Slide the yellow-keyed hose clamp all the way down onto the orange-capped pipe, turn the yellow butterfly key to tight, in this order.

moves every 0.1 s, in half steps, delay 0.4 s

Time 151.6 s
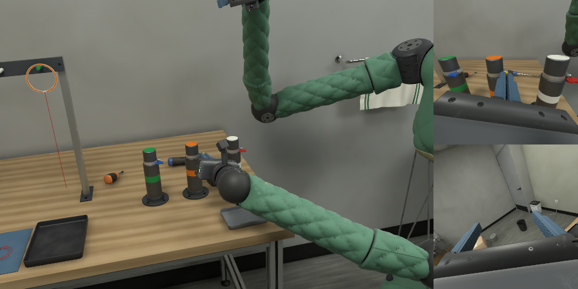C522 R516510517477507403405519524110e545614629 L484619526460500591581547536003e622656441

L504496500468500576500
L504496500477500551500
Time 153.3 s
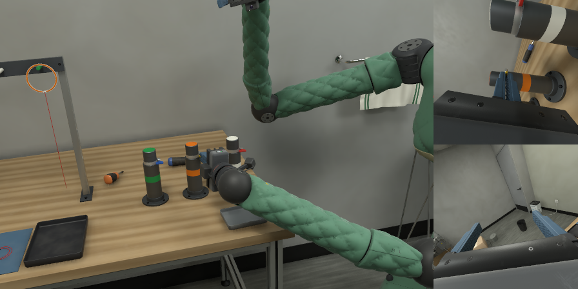C522 R516510517477507403405519524110e545614629 L484619526460501592494600497004e622660448

hold
hold
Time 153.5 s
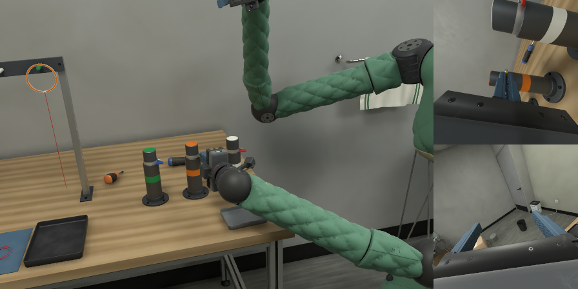C522 R516510517477507403405519524110e544614629 L484619526460501592495600497004e622660448

L502500496
L505498489
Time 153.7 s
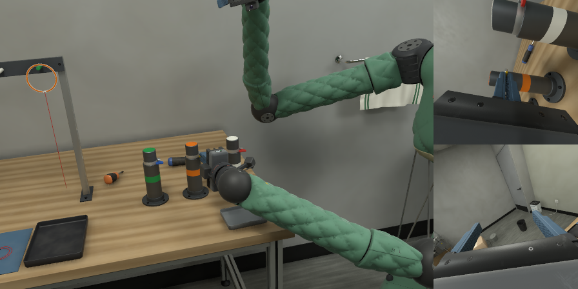C522 R516510517477507403405519524110e544614629 L484618526460500592495600497016e622660448

L510498483
L510496483
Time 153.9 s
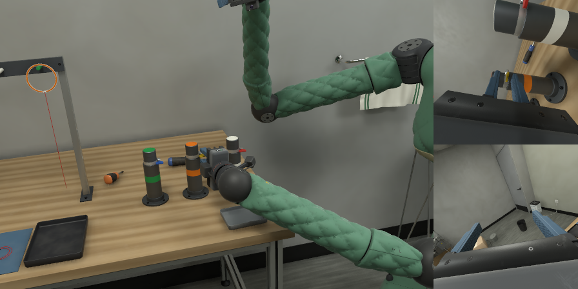C522 R517509517477507403405519524110e544614629 L484618526460500592494600497025e622660448

hold
L503496497
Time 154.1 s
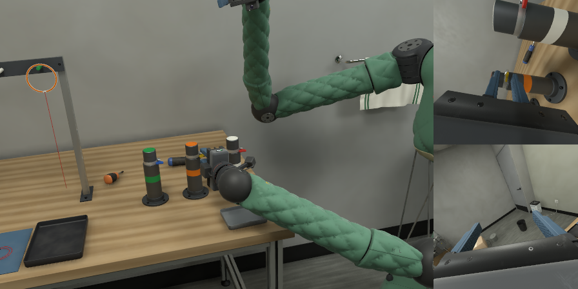C522 R517510517477507403405519524110e544614629 L484618526460500592494600497025e622661448

hold
hold
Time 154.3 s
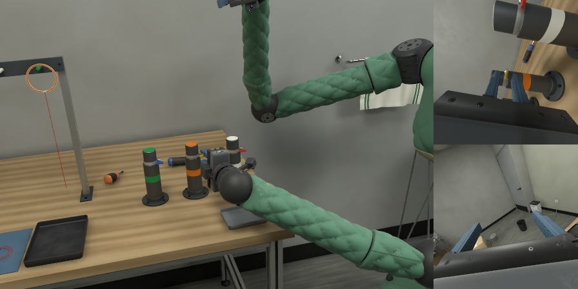C522 R516510517477507403405519524110e544614629 L485618524460500592494600497025e623661446

hold
L508494486500500500535
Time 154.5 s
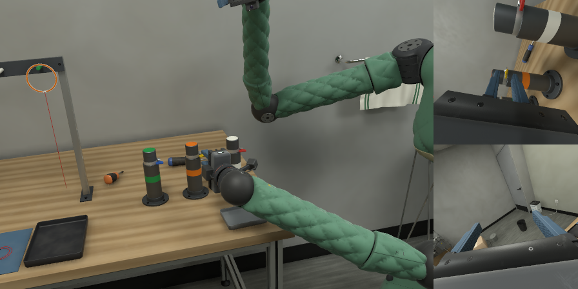C522 R517510517477507403405519524110e545614629 L485618523460500592494600497025e623661446

L515494472
L522486451
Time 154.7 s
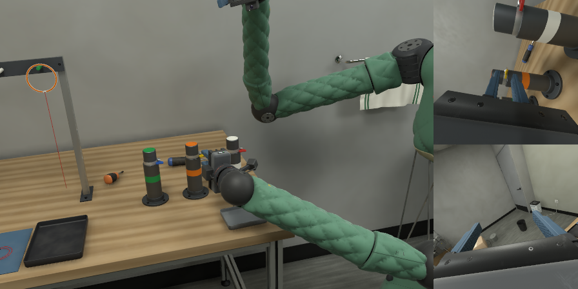C522 R517510517477507403405519524110e545614629 L485618523460500592494600497025e623661446

L529472436
L531452437e510490469
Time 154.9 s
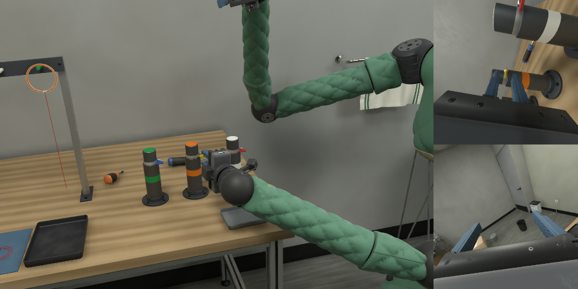C522 R517510517477507403405519524110e545614629 L485618522460500592494600497025e624661446

L527442446
L519448463
